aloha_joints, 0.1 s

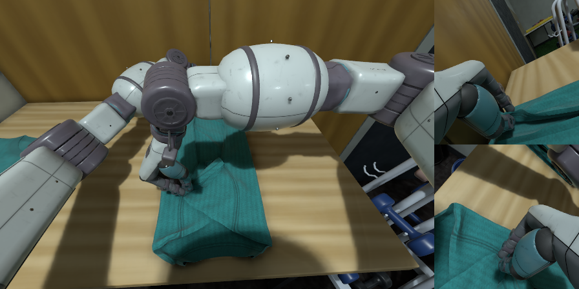R joints 125 25 -88 123 85 -81 13, 512 71 41, 1 -42 -91, 9 90 -42, 0, tips 21 46 153, 30 65 156, 6 66 154. L joints 106 16 -58 53 109 -59 -57, 964 -80 39, 6 -42 -90, -23 87 -42, 4, tips 21 -44 152, 30 -66 155, 6 -70 154. Torso joints 280. Base. Head -3 44. Camera 260 -4 433, 72 -4 -70, -5 -100 0
[1.857, 0.271, -1.011, 0.922, 1.902, -1.025, -0.986, 0.04, 0.021, -0.044, 0.152, 0.030, -0.066, 0.155, 0.006, -0.070, 0.154, 2.173, 0.440, -1.529, 2.151, 1.475, -1.415, 0.224, 0.00, 0.021, 0.046, 0.153, 0.030, 0.065, 0.156, 0.006, 0.066, 0.154, 0.280, 0.000, 0.000, 0.000, -0.052, 0.769]

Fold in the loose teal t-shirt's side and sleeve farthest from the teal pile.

[1.857, 0.273, -1.009, 0.924, 1.902, -1.027, -0.986, 0.36, 0.021, -0.025, 0.153, 0.030, -0.089, 0.155, 0.006, -0.089, 0.154, 2.174, 0.438, -1.528, 2.150, 1.477, -1.417, 0.224, 0.35, 0.021, 0.025, 0.153, 0.030, 0.089, 0.156, 0.006, 0.086, 0.154, 0.280, 0.000, 0.000, 0.000, -0.052, 0.770]
